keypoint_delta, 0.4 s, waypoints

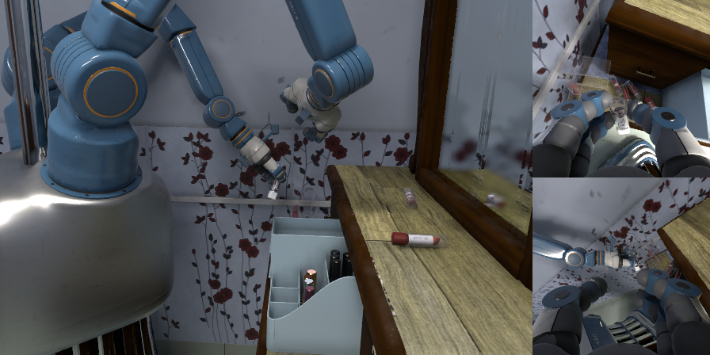R 78 99 884, -18 40 90, 74 66 -15, 33, tips 0 -28 116, 15 27 117, -16 27 117. L 33 277 1105, 69 72 -3, 20 -23 -95, 13, tips 0 17 116, 15 -19 117, -15 -19 117. Camera 473, 0 25 97, 100 -2 0

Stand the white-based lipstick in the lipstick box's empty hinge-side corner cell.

R500500500503503500496497501t500500500i500500500m500501500 L492593524542441546550426522t500493497i500507497m500506497
